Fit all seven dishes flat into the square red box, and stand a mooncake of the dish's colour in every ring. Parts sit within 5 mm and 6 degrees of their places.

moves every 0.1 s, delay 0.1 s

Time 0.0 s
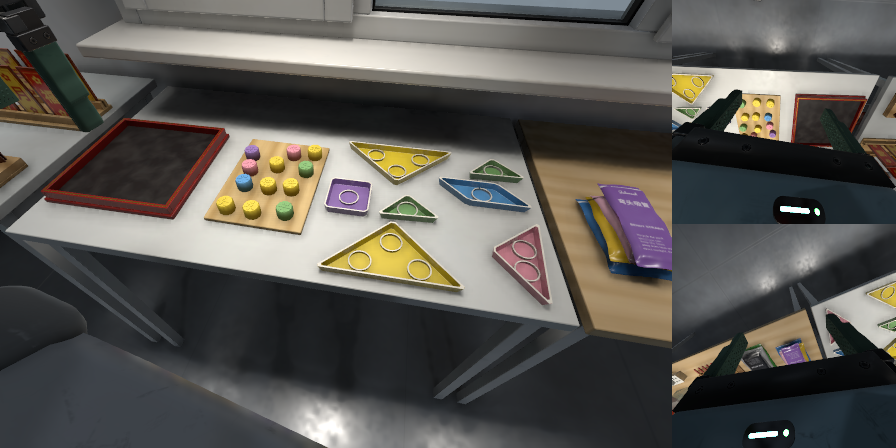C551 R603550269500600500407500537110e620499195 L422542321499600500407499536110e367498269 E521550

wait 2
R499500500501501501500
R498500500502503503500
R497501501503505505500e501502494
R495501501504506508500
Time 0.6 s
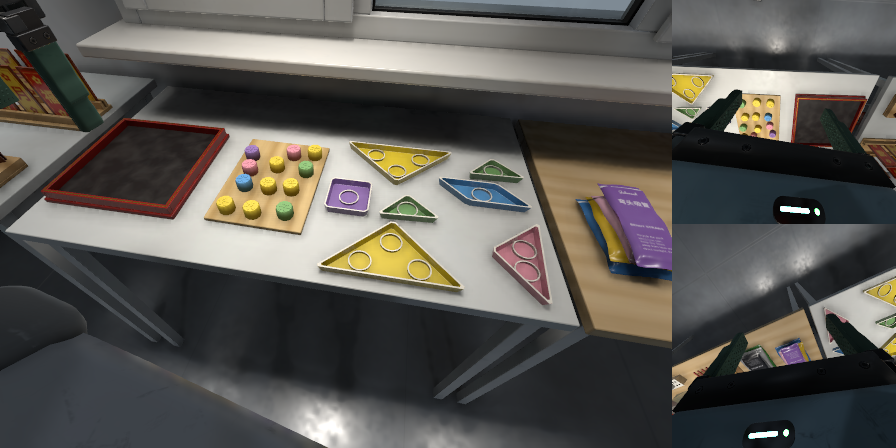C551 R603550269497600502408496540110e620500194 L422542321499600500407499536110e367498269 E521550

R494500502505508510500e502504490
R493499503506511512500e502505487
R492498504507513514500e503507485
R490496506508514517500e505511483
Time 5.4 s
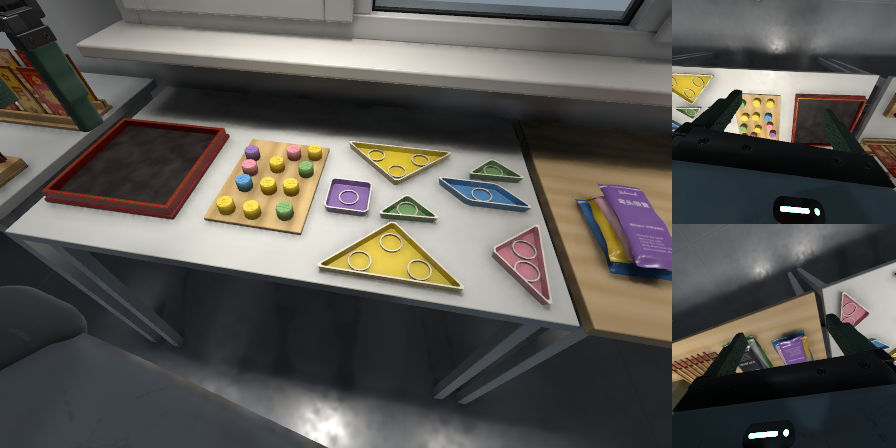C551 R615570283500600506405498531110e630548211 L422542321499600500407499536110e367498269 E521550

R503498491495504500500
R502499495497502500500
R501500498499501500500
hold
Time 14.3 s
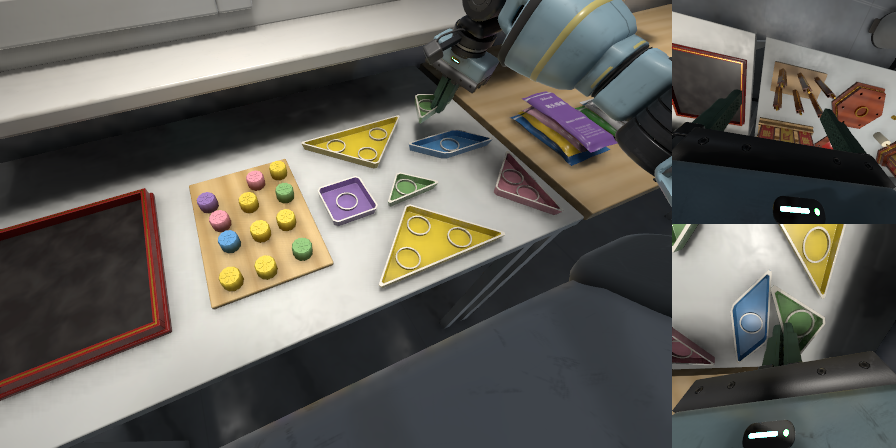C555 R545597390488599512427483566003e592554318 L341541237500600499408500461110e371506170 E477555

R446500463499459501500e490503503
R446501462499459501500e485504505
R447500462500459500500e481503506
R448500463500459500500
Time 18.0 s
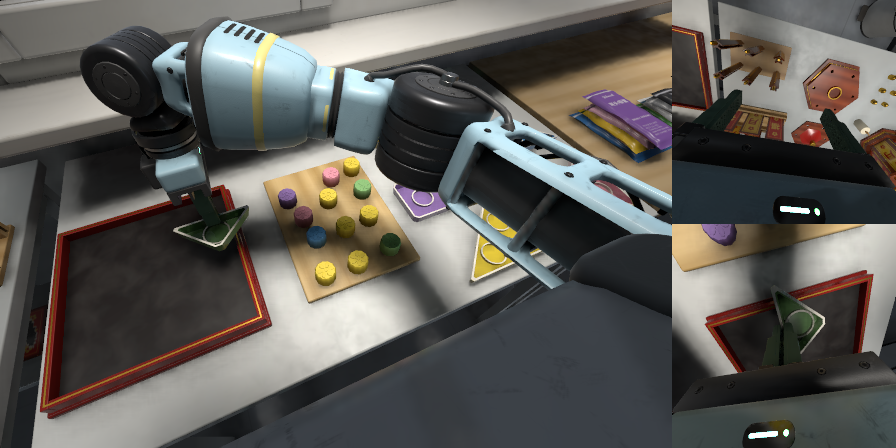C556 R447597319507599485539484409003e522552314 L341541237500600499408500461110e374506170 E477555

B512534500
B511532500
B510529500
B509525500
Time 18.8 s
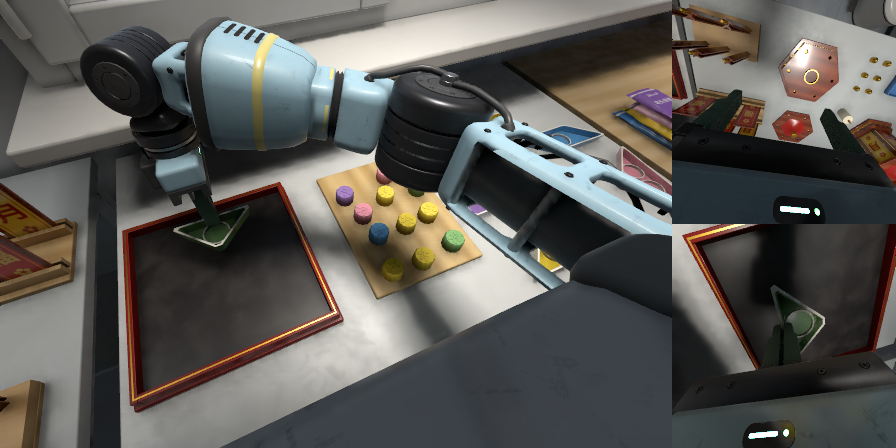C556 R447597319507599485539483409003e521552314 L341541237500600499408500461110e372506170 E477555

hold
hold
hold
hold
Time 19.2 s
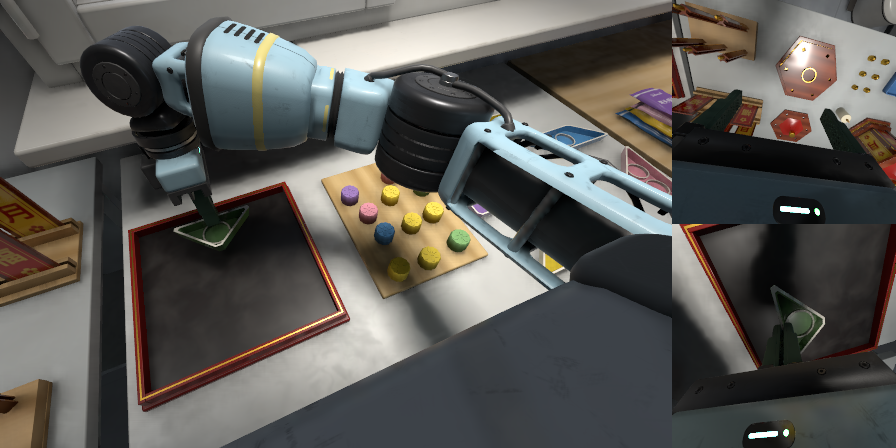C556 R447597319507599485539484409003e519552314 L341541237500600499408500461110e371506170 E477555

hold
hold
hold
R498503498
R497506497500499500500
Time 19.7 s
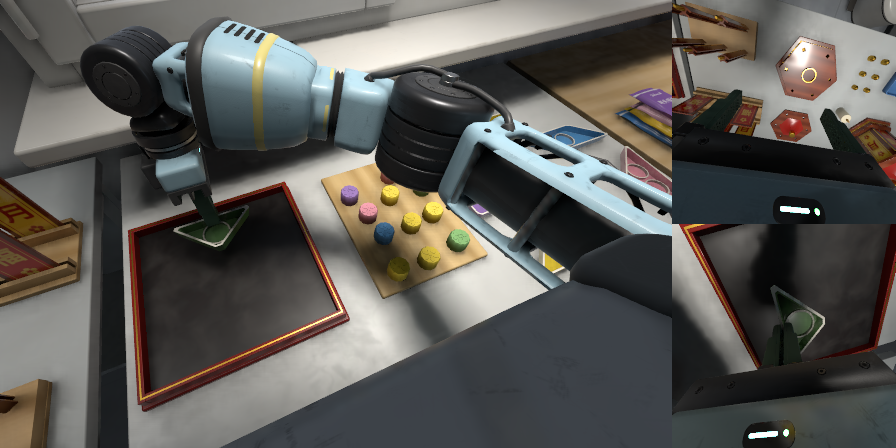C556 R447597319507599485539484409003e520552314 L341541237500600499408500461110e371506170 E477555

R497509497
R499510499
R500514500
R500518500
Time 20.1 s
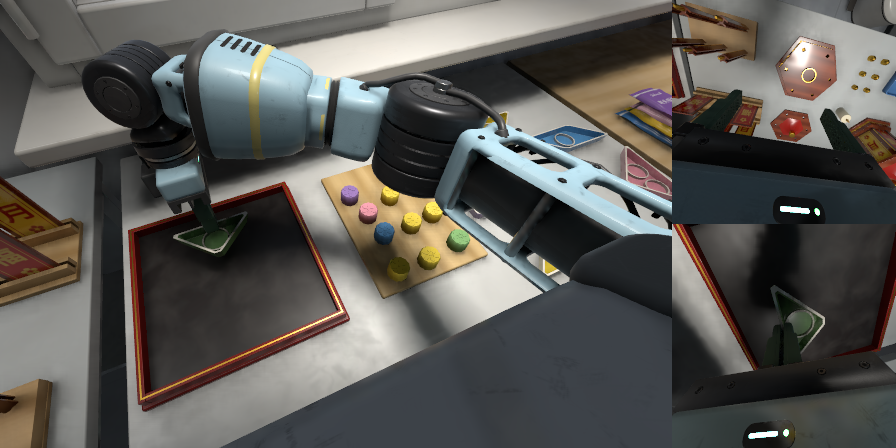C556 R446600318507599485539484410003e519553314 L341541237500600499408500461110e371506170 E477555

R500518500
R500515500
R500511500
R500507500500500501510
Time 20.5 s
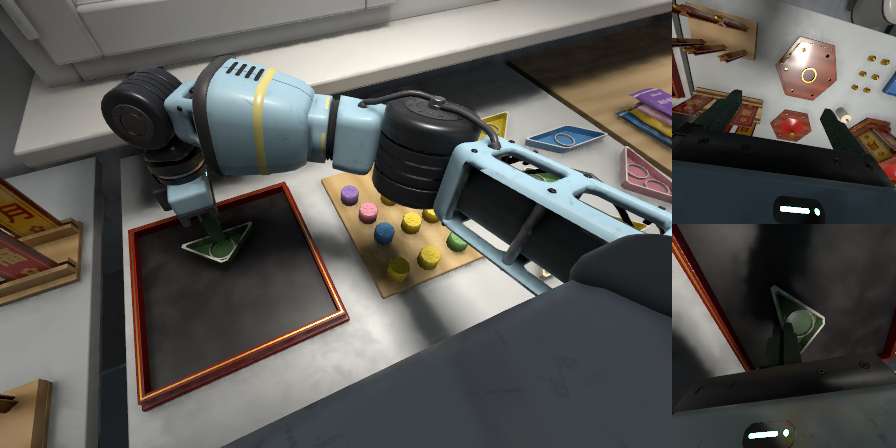C556 R447608319507599485539483410003e519557313 L341541237500600499408500461110e371506170 E477555

hold
R500501500
hold
hold
hold
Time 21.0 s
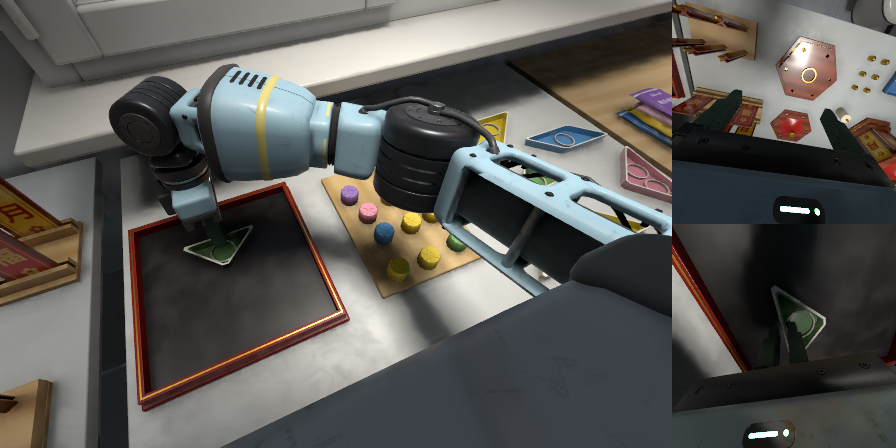C556 R446610319506599485539484410013e519559313 L341541237500600499408500461110e371506170 E477555

R503487500
R510475502500500500512
R530476506
R551486510501501500500e551498523
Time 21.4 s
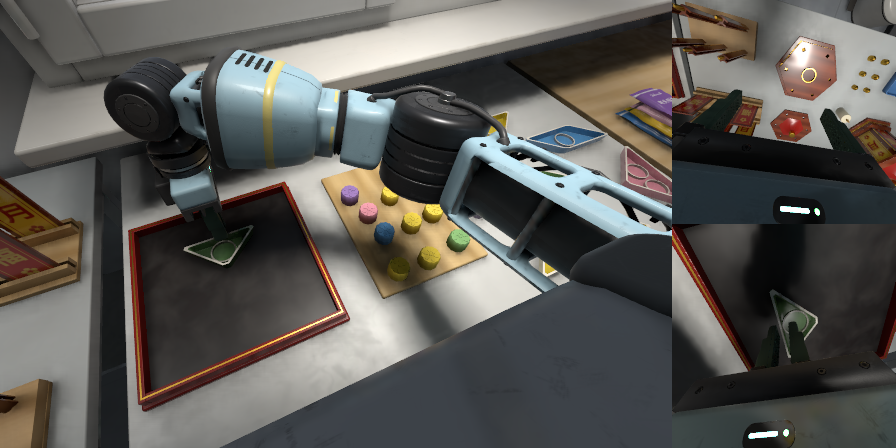C555 R450603319506599485540484410022e521557314 L341541237500600500408500461110e371506170 E477555

R561495512501502500500e562502521
R563498512501501500500e564497517
R563500511501501500500e565492512
R563500511501501500500e564493506
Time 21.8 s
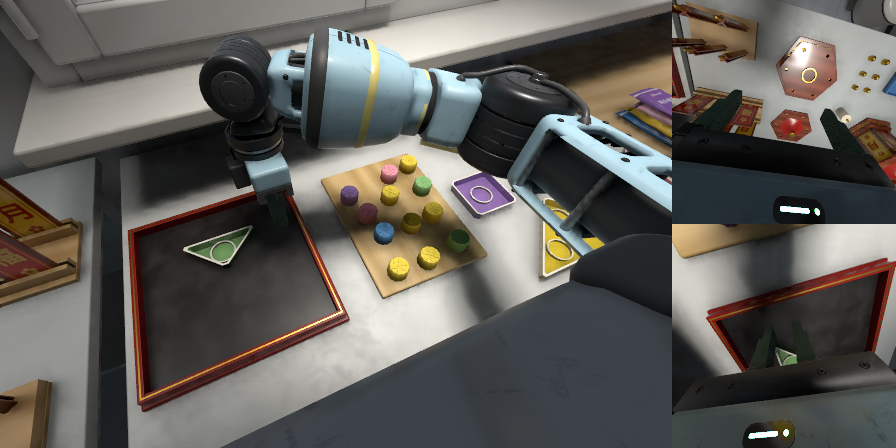C556 R475601324505599487538486409025e546556323 L341541237500600500408500461110e371506170 E477555

R563500511501501500500e562497500
R563500512e561498495
R563500512501501500500e560497490
R562500511e558496486
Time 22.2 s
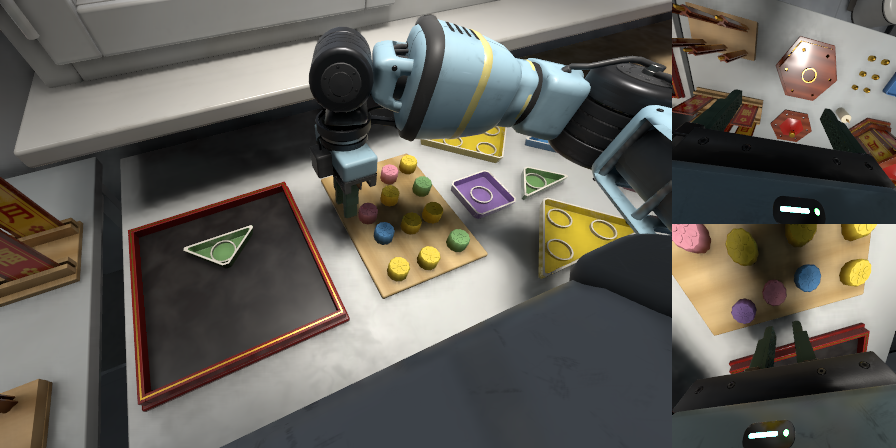C556 R503601329504599489537488408025e573554323 L341541237500600500408500461110e371506170 E477555

R562500511501501499500e555495482
R562500511501501499500e553494478
R563500512501501500500e551492474
R562500511501501500500e550491470
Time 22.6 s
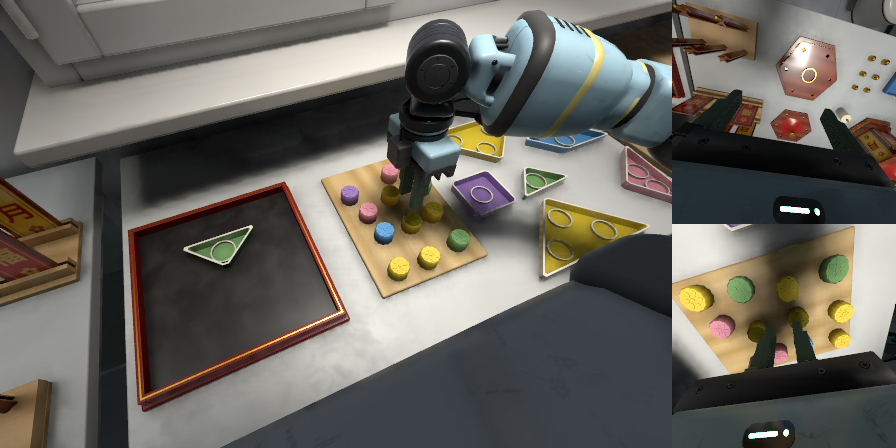C556 R530601334504599491535490407025e598552315 L341541237500600500408500461110e371506170 E477555

R562499511501501500500
R562500511501501500500
R562500511501501500500
R562500512502501500500
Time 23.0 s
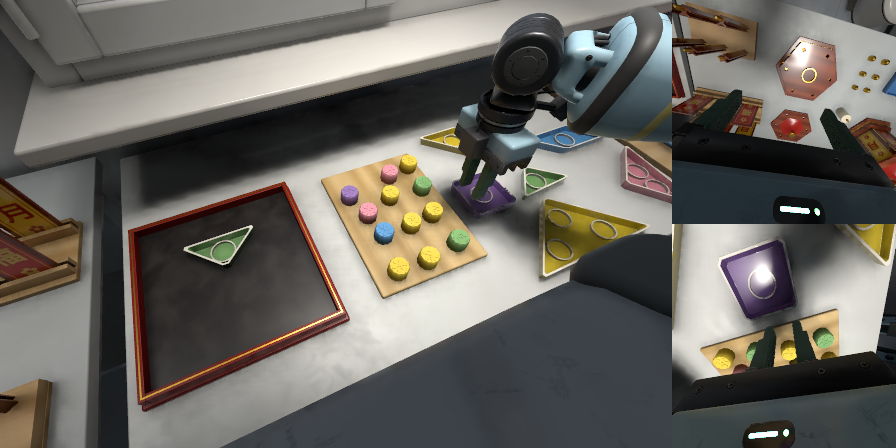C556 R557601339503600492534492406025e618548302 L341541237500600500408500461110e371506170 E477555

R561500512502501500500
R562500511501501500500
R562499511501501500500
R562499511501501500500
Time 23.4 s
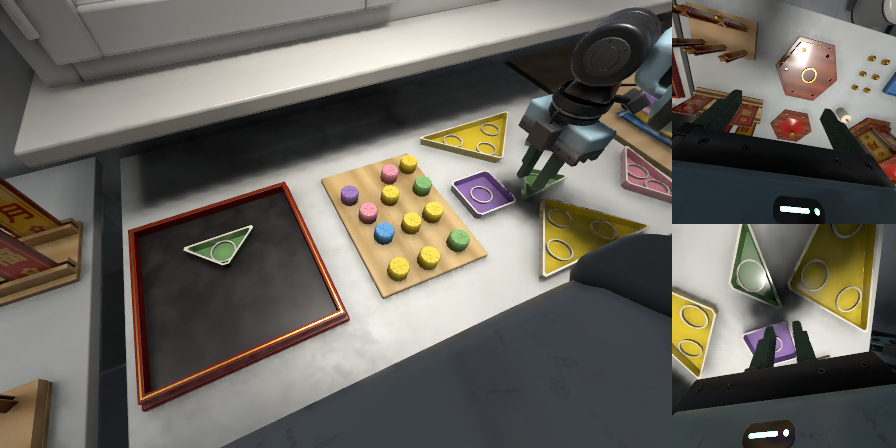C556 R584601344502600494533494406025e630543288 L341541237500600500408500461110e371506170 E477555

R562499511501501500500
R561500511502501500500
R561500512502501500500
R561500512501501500500
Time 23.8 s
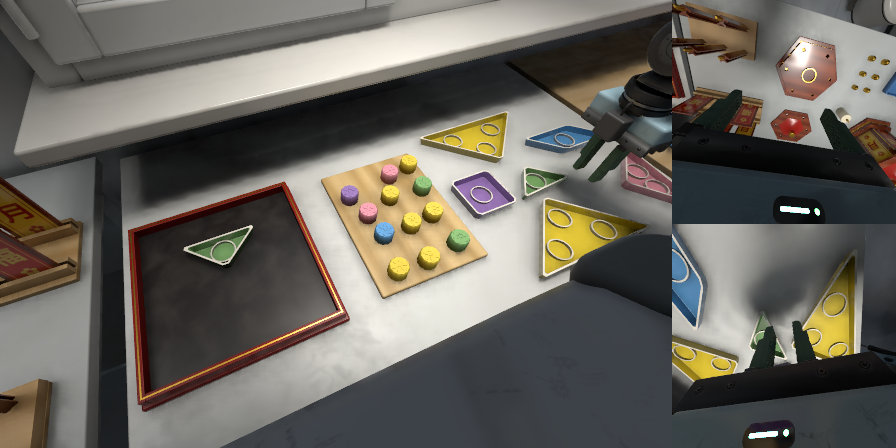C556 R611601349501600496531496405025e635540278 L341541237500600500408500461110e371506170 E477555

R562499512501501500500
R561500511502501500500
R558503510502501500500
R553506510
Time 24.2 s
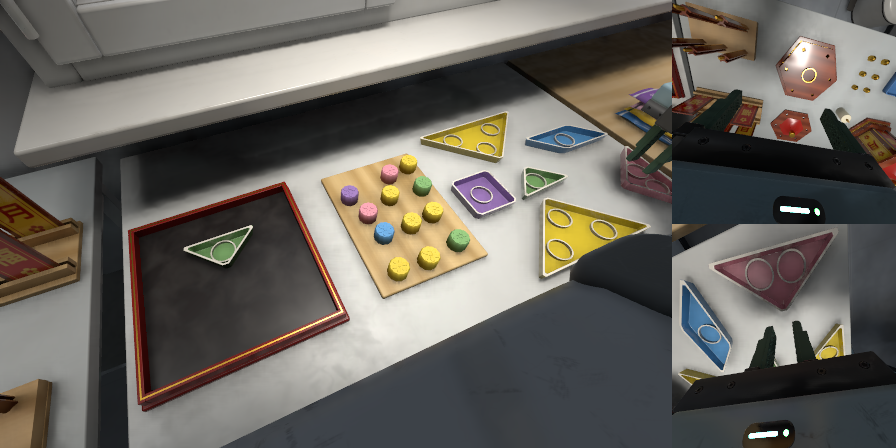C556 R638601354501600498530498404025e636539277 L341541237500600500408500461110e371506170 E477555

R537512508501500500500
R520517505
R508513502
hold
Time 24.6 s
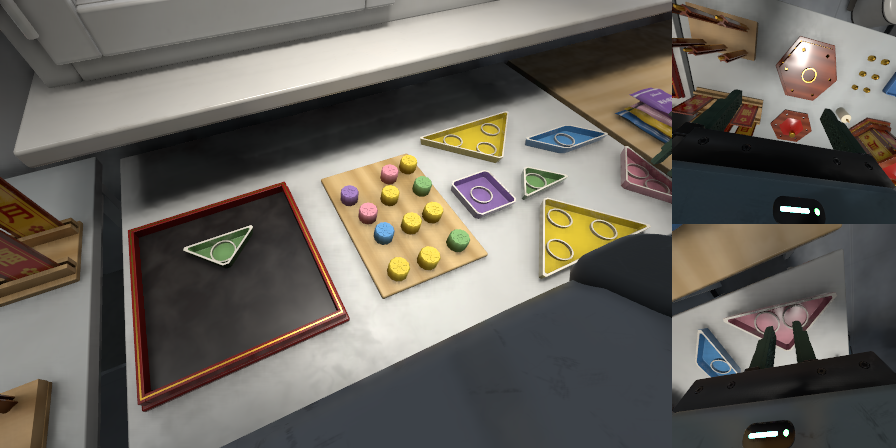C556 R652606356500600499529499404025e633542282 L341541237500600500408500461110e371506170 E477555

hold
R500500500500501500500
hold
hold
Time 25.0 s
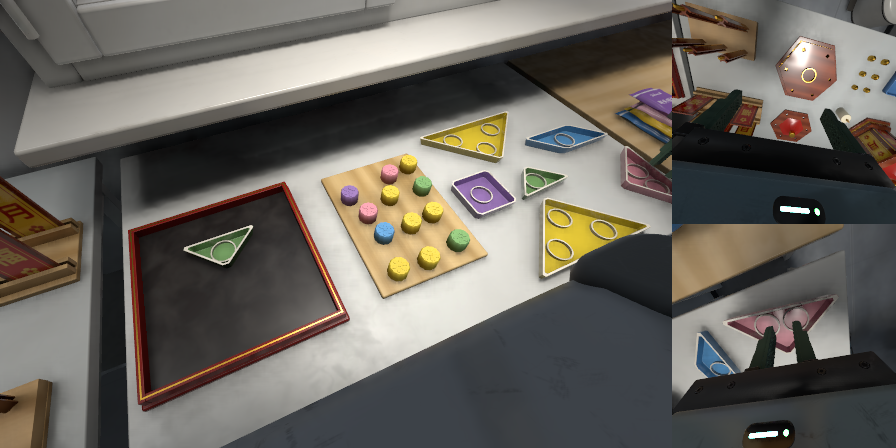C556 R653606356500600500529499404025e633542282 L341541237500600500408500461110e371506170 E477555

R497502502
R495505503501499501500
R497508502
R500511501
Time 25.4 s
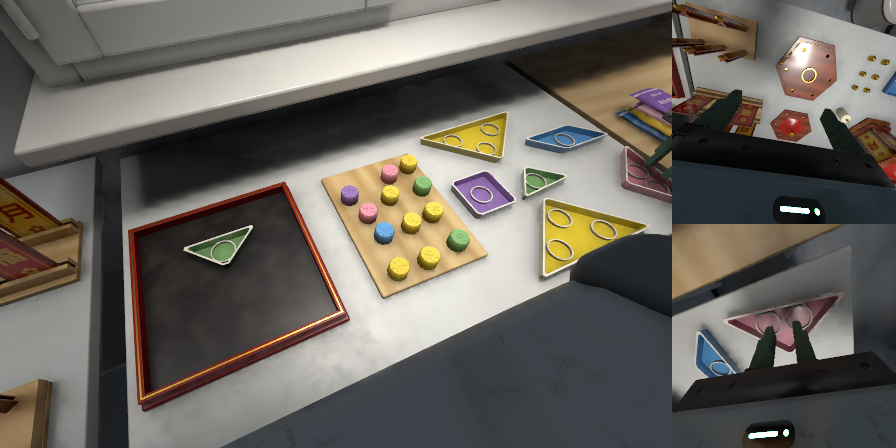C556 R651608357499600500529501404025e633542282 L341541237500600499408500461110e371506170 E477555

R500514500
R500515500
R500511500
R500506500
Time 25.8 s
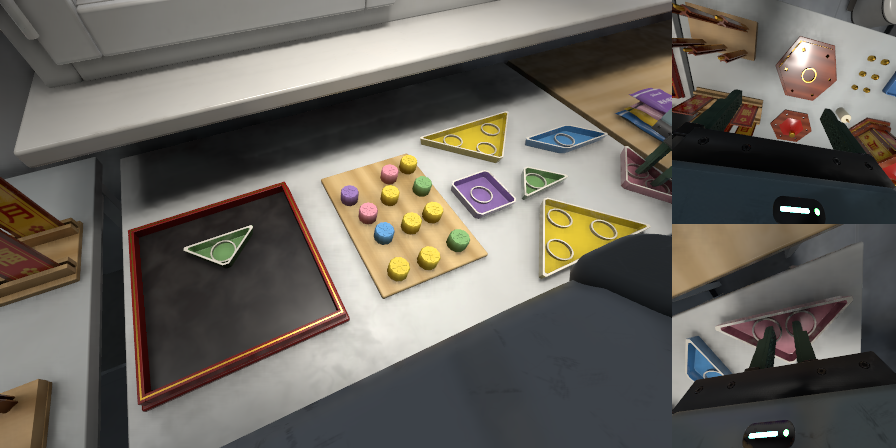C556 R651614357499600500529501404025e633544283 L341541237500600499408500461110e371506170 E477555

R500502500
hold
R500500500500500500482
hold
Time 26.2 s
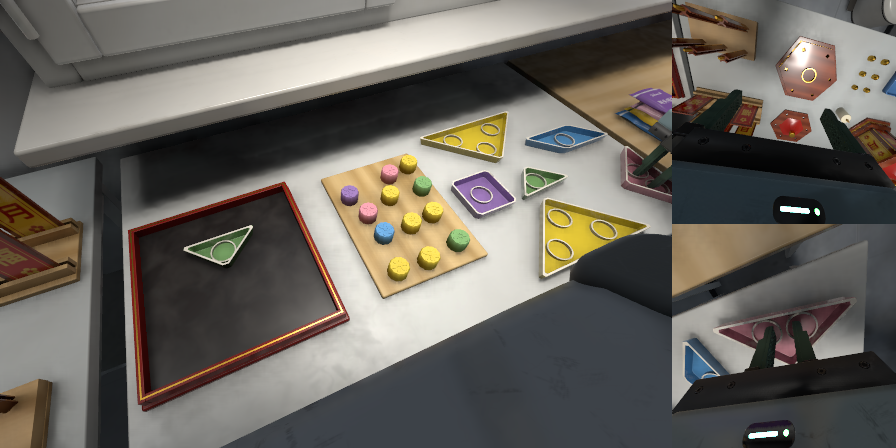C556 R651614357499600500529501404025e632544284 L341541237500600499408500461110e371506170 E477555

hold
hold
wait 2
R500485500
R497471500500501500500
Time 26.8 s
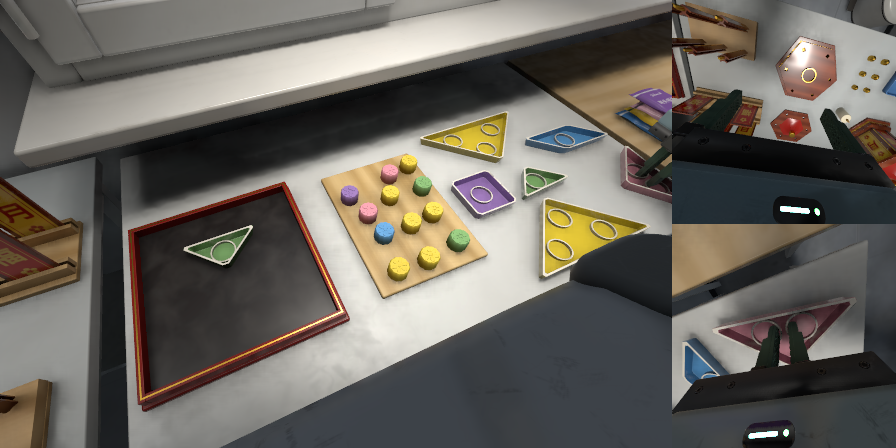C556 R651615357499600500529501404014e632544283 L341541237500600499408500461110e371506170 E477555

R481464498500507499500
R463466495500513499500
R449479493500517500500
R441492493500520501500
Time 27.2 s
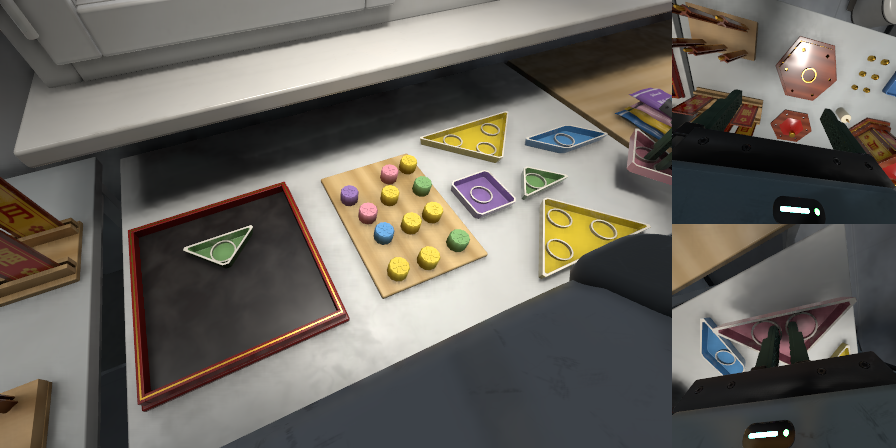C556 R643601356501600500520500402014e635540279 L341541237500600499408500461110e371506170 E477555

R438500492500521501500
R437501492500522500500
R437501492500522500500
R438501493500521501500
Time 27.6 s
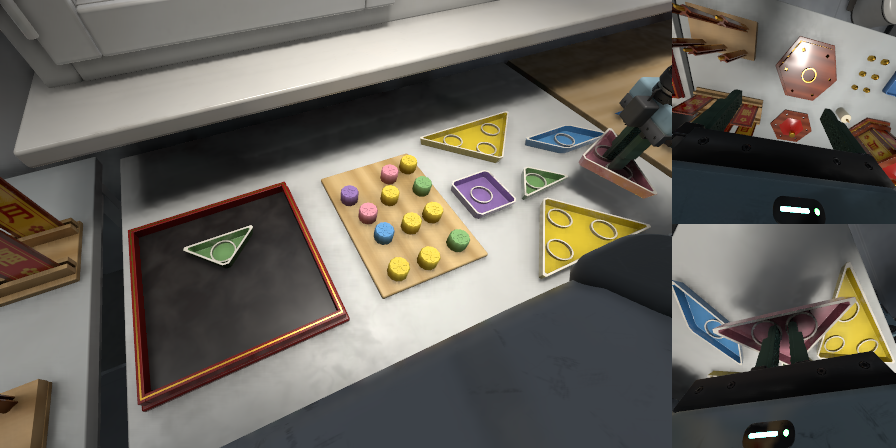C556 R617599353501600501489501401014e636539277 L341541237500600499408500461110e371506170 E477555

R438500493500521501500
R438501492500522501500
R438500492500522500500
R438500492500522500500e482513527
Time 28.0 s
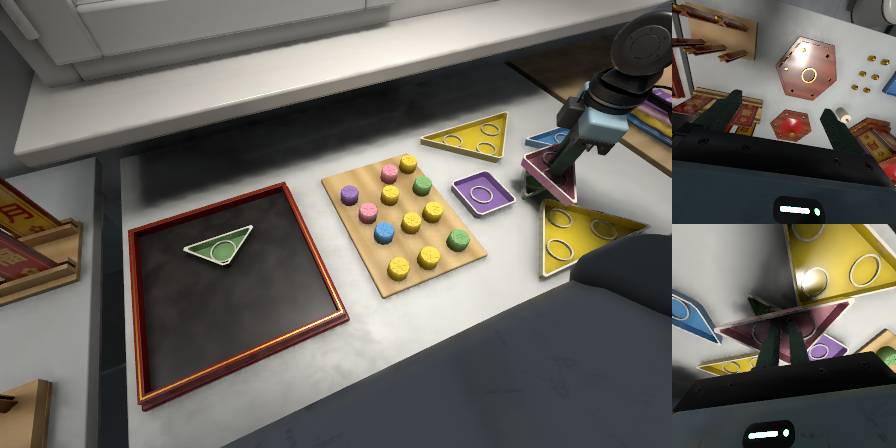C556 R590599349500600501458501409014e632542284 L341541237500600499408500461110e371506170 E477555

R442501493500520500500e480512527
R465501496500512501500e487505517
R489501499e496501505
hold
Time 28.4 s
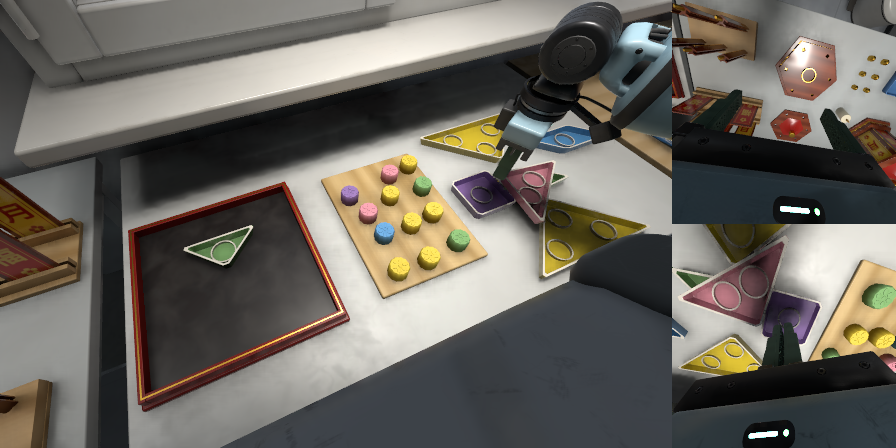C556 R568600346501600500436501423003e625547294 L341541237500600499408500461110e372506170 E477555

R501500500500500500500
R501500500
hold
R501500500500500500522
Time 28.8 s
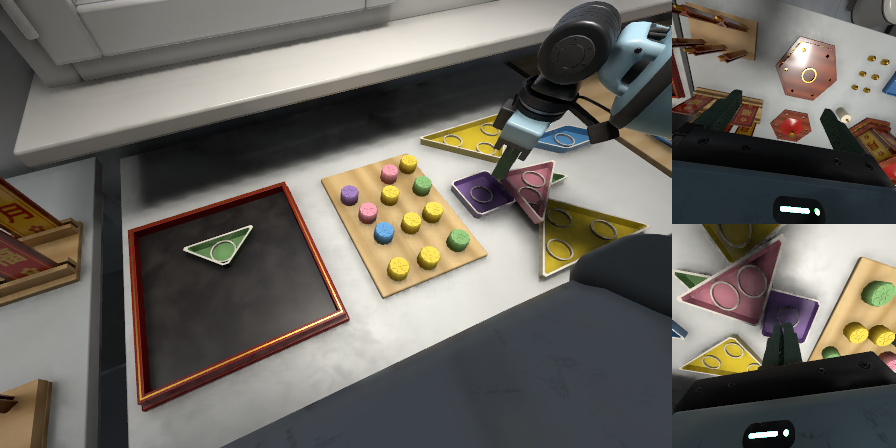C556 R568600347500600500436500424003e625547294 L341541237500600499408500461110e371506170 E477555

R508500500500498500500
R519500501499495500500
R532501502499491500500
R541502502499488500500
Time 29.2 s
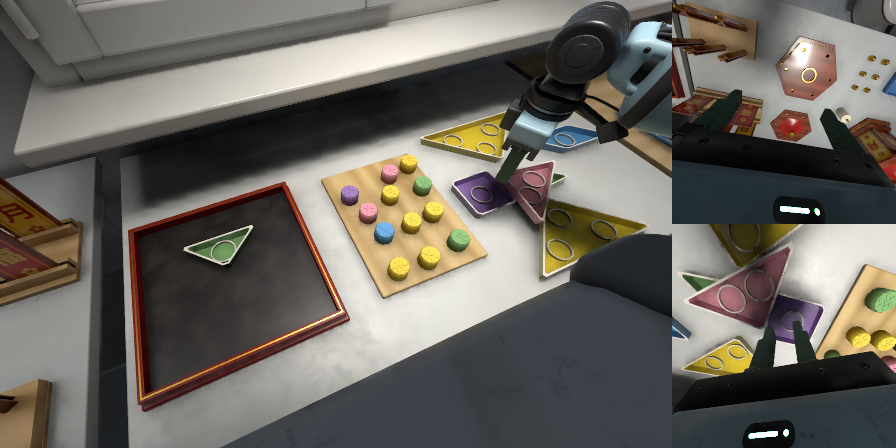C556 R572600347500600500438500421025e627546292 L341541237500600499408500461110e371506170 E477555

R537505501499490500500
R525508501499493500500
R512507501
hold
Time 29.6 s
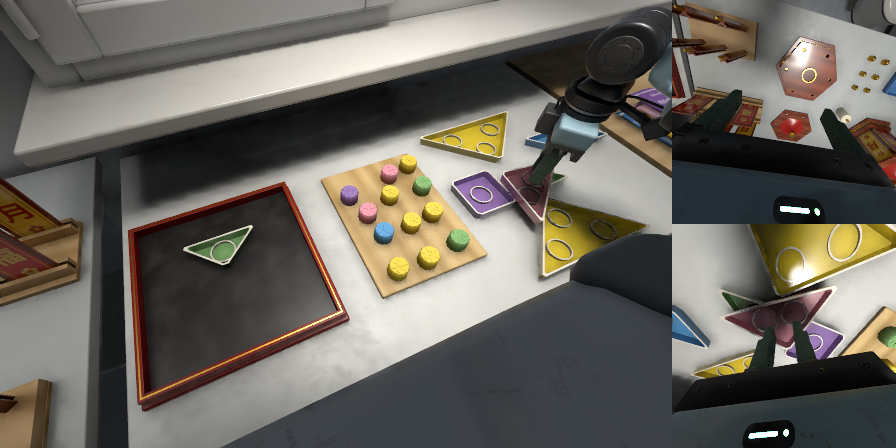C555 R586602347500600499450499413025e631543285 L341541237500600500408500461110e371506170 E477555

hold
hold
R500506500500499501500
R500512500
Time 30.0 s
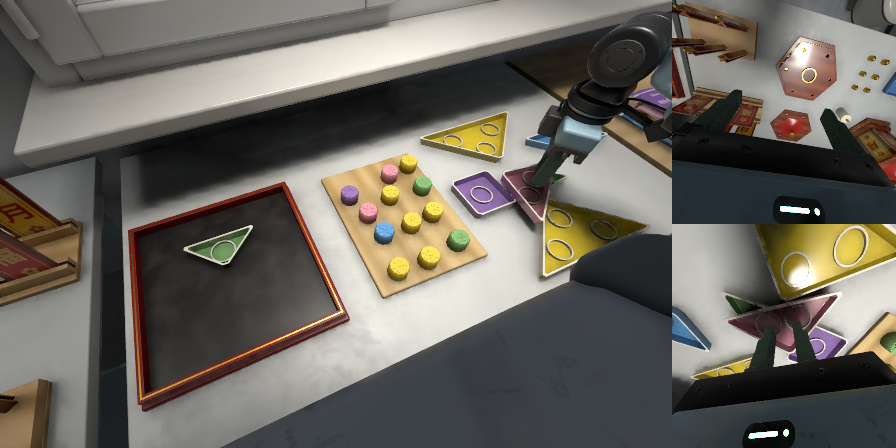C556 R587603348500600499451499413025e632543285 L341541237500600500408500461110e371506170 E477555

R501515500
R500515500501500500500
R500510500
R500505500
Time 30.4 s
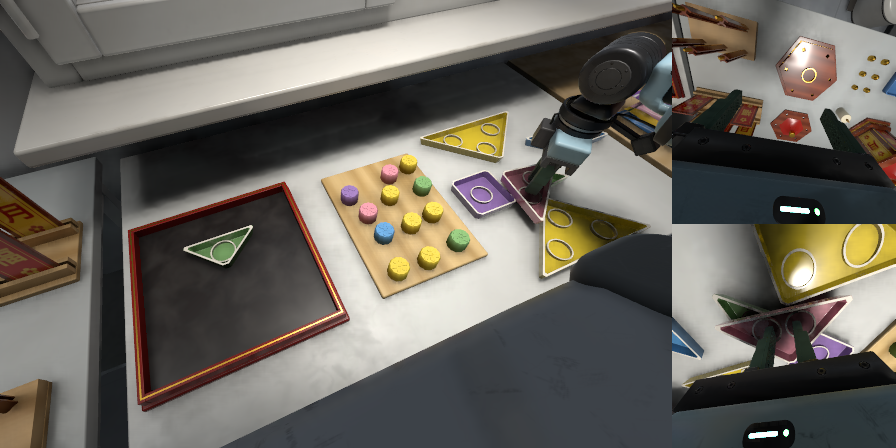C556 R587609348499600499452499412025e632544285 L341541237500600499408500461110e371506170 E477555

hold
hold
R500500500500500500482
hold
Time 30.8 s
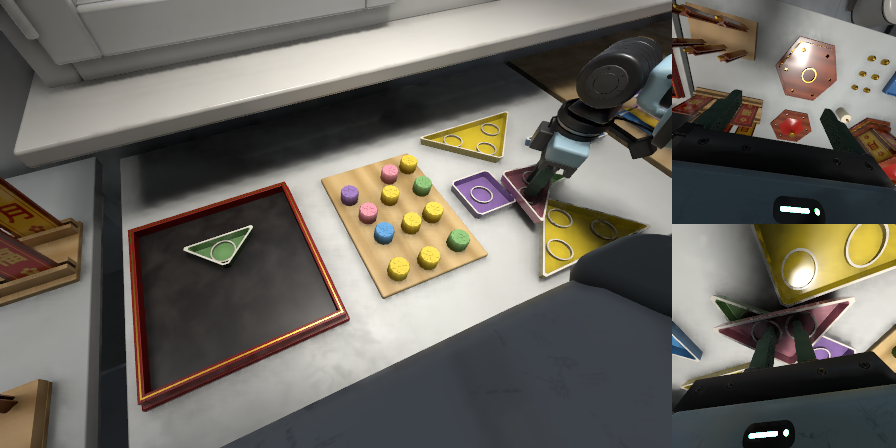C556 R587610348499600499452499413023e632544285 L341541237500600499408500461110e371506170 E477555

hold
hold
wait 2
R496487500500501500500
R490475499500503500500
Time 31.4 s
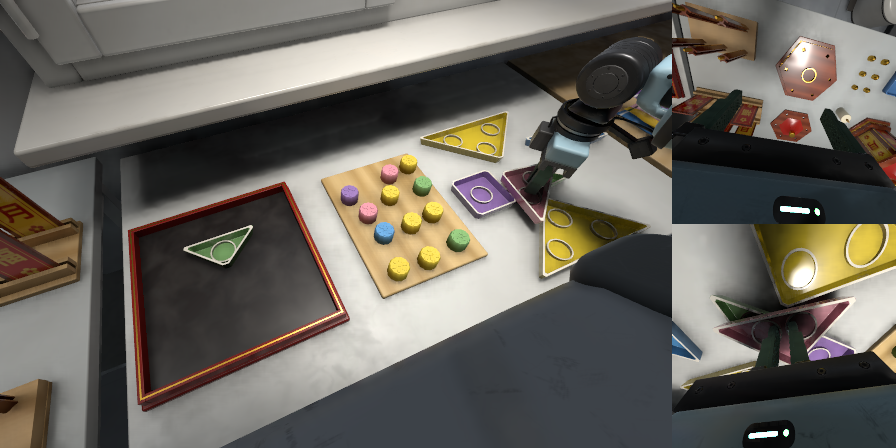C556 R587609347500600499451499413014e632544285 L341541237500600499408500461110e371506170 E477555

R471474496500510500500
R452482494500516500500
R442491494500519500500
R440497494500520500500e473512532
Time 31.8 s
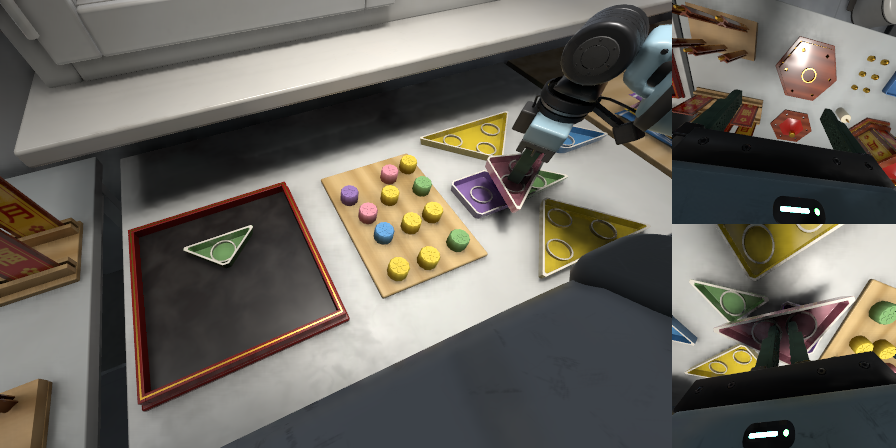C556 R572600346499600500437499422014e628546290 L341541237500600499408500461110e371506170 E477555

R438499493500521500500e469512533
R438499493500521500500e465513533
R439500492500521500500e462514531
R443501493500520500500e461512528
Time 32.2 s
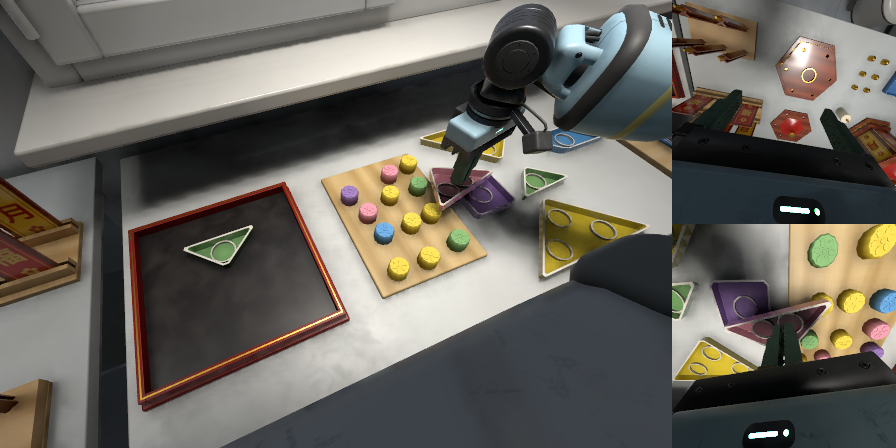C556 R545599343500600499416499445004e615551304 L341541237500600499408500461110e371506170 E477555

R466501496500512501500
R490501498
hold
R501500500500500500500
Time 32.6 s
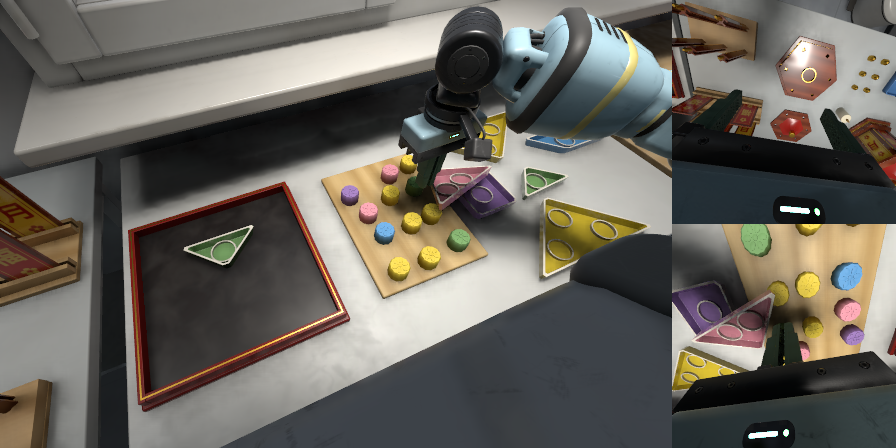C556 R533599341499600499409499458004e604555311 L341541237500600499408500461110e371506170 E477555

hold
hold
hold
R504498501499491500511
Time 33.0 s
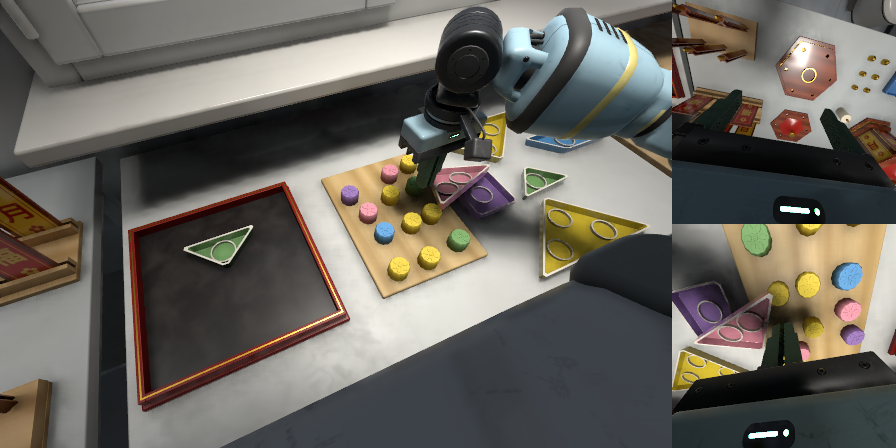C556 R533599341499600499409499458004e604555311 L341541237500600499408500461110e371506170 E477555

R508497503498481500500
R513497505497470501500
R517499506496462502500
R518500505496458503500
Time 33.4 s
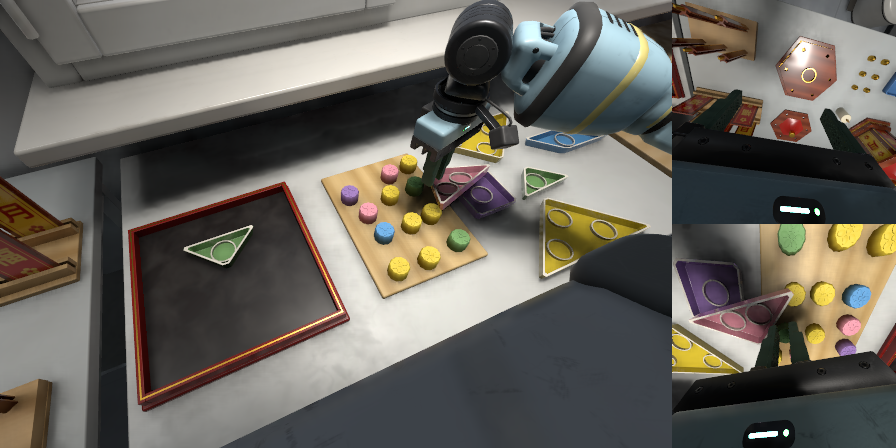C556 R538598343499600496429497430015e606554310 L341541237500600500408500461110e371506170 E477555

R518500506496456503500
R518500506497456504500
R519500506497456505500e508495495
R519500506497457505500e508493495
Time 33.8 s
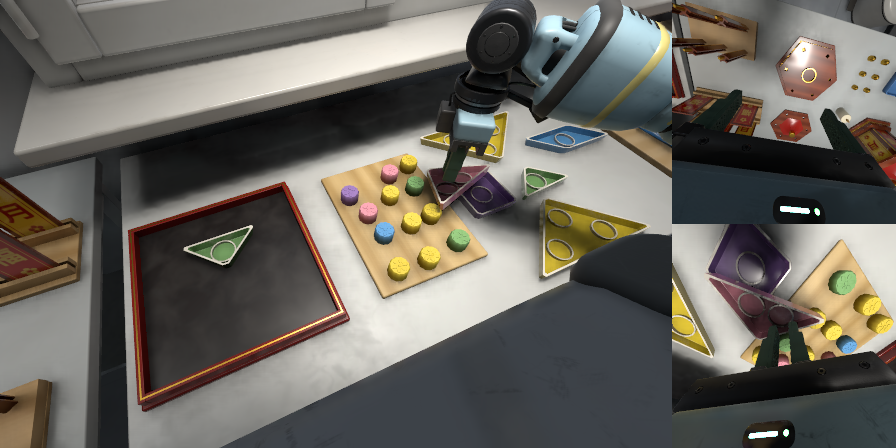C556 R545598345498599490486490402015e610553308 L341541237500600500408500461110e371506170 E477555

R518500506497457505500
R517500506497458506500
R516500505497462506500
R513500504498470505500
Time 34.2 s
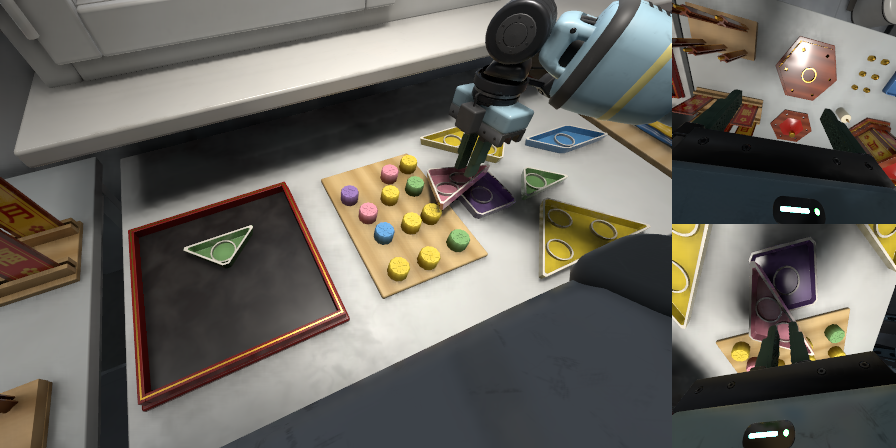C556 R553598348498599485547487413015e613551306 L341541237500600500408500461110e371506170 E477555

R509501503498479504500
R504501502499489502500
hold
hold
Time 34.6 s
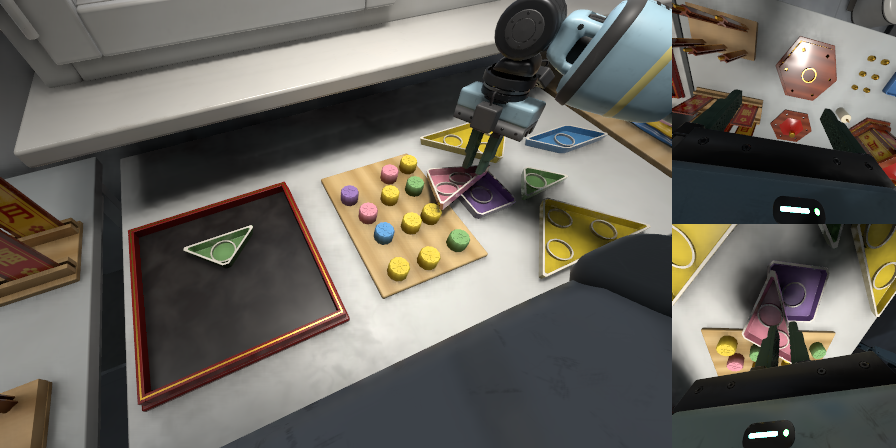C556 R556599349498598482569489428015e614551305 L341541237500600499408500461110e371506170 E477555

R500500500500500500500
hold
R500501499
R500506498501500500500
R501512497
R502514496501500499500
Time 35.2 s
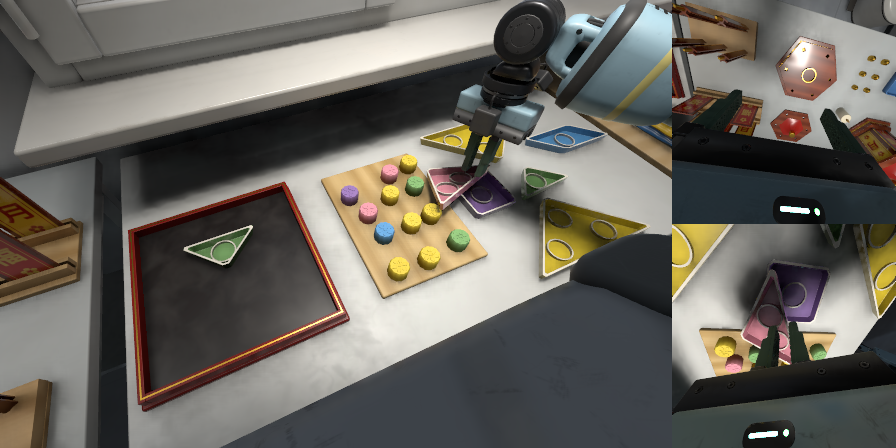C556 R556600348497598483569489428015e614552305 L341541237500600499408500461110e371506170 E477555

R502513496
R501509497
R500504499
R500502500
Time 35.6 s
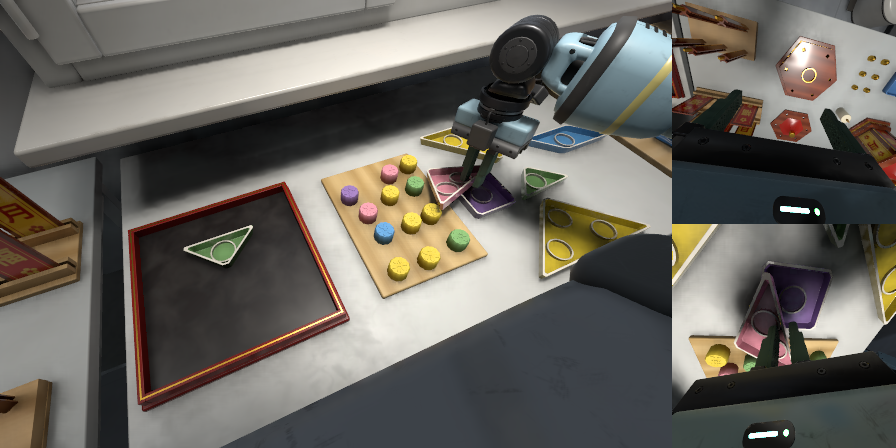C556 R557605347498599483569489428015e615553304 L341541237500600499408500461110e371506170 E477555

R500501500500500500485
hold
hold
hold
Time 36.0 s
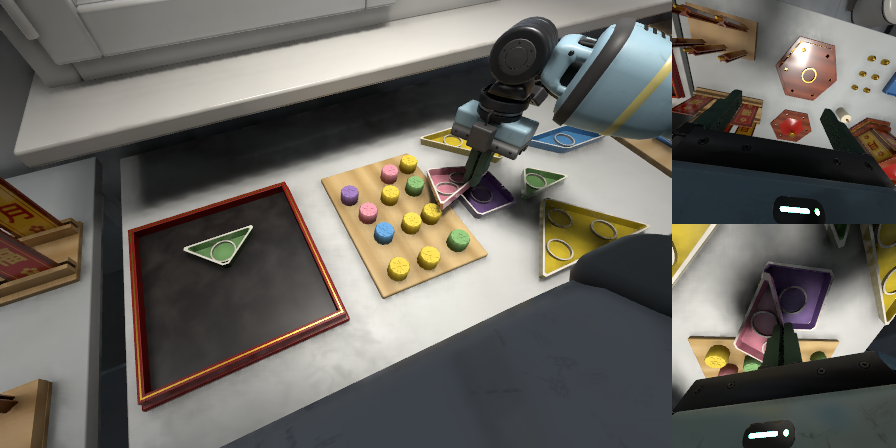C556 R557605347498599483569489428003e615553303 L341541237500600499408500461110e371506170 E477555

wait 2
R500495500501500501500
R500491500503499502500
R500487500508499503500
R500485500512499504500
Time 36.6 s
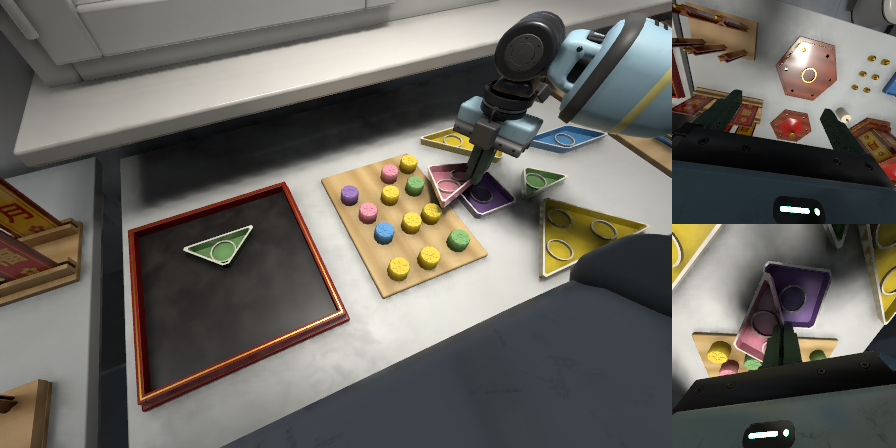C556 R557603347497599487570493429003e616552303 L341541237500600499408500461110e371506170 E477555

R500487500515499505500
R500490500515499506500
R500493500511500505500
R500496500506500503500
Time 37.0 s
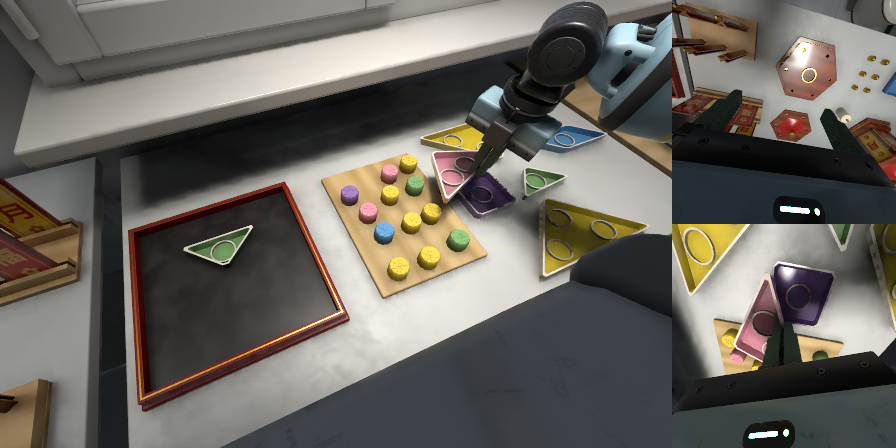C556 R557598347489599508570513430003e623549296 L341541237500600500408500461110e371506170 E477555

R499498500
R500499500
hold
hold
R486500497501505500500
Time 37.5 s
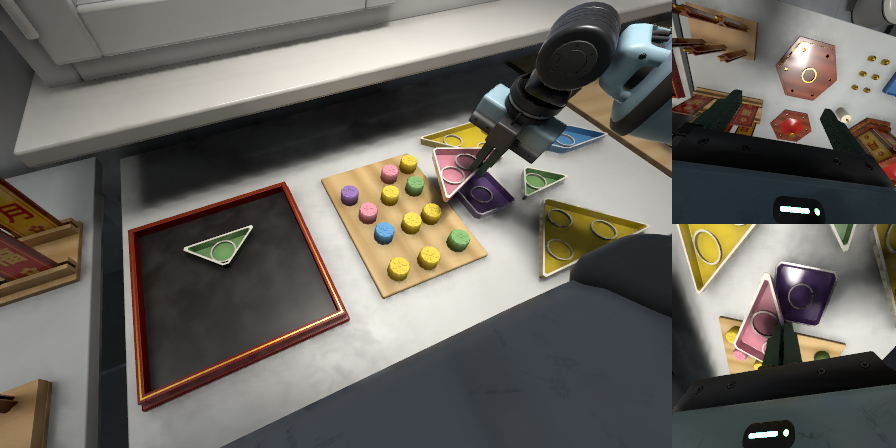C556 R557597347488599511570516430003e625548294 L341541237500600499408500461110e371506170 E477555

R469500493501511500500
R452500490500517500500e474511527
R442500488500521500500e461513535
R437500486500522500500e453515537
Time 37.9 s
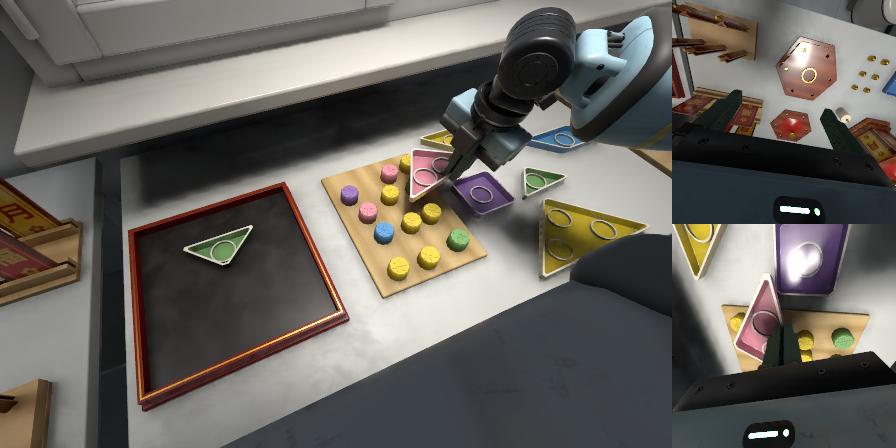C556 R542598344490599513555516418003e619551300 L341541237500600499408500461110e371506170 E477555

R437501485500522501500e448515534
R437500485501523501500e441514531
R437500485500523500500e436512527
R437500485500523500500e433509522
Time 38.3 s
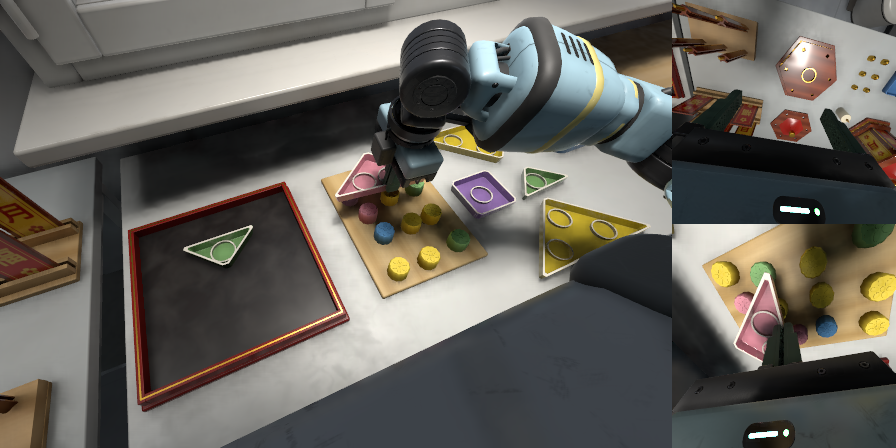C556 R514598337496599516525517405003e596557315 L341541237500600499408499461110e371506170 E477555

R437501485500523501500e434497518
R437501485501523501500e434486514
R438500485501522501500e433486507
R441501486500521501500e435491500
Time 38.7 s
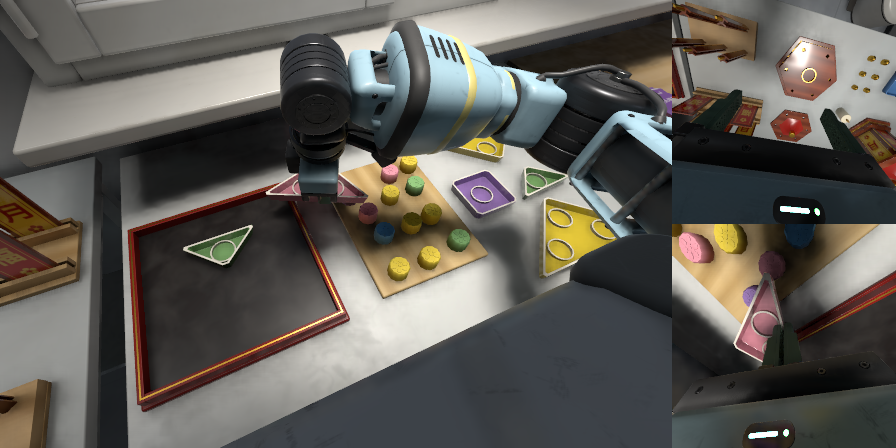C556 R487598331502599517492517402003e567556324 L341541237500600499408500461110e371506170 E477555

R445504486500520501500e441489496
R459509490500515501500e456494494
R474513494500510501500e473502494
R488510497e486506496
